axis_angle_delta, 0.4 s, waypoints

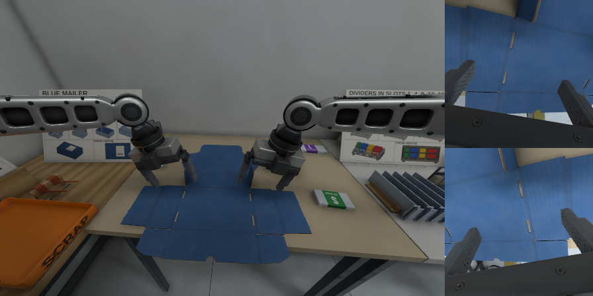R 420 -87 96, 1 25 -97, 0 -97 -25, 105. L 420 153 97, 0 -25 -97, 0 -97 25, 109. Base. Camera 129 4 401, 83 4 -55, 5 -100 0

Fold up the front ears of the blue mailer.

right position: -8.5 -1.2 -3.3; rotation: -1.00 0.03 0.05 9.7; gripper: 11.0
left position: -8.4 1.3 -3.3; rotation: 1.00 0.02 -0.02 9.7; gripper: 11.0
base: 0.0 0.0 0.0
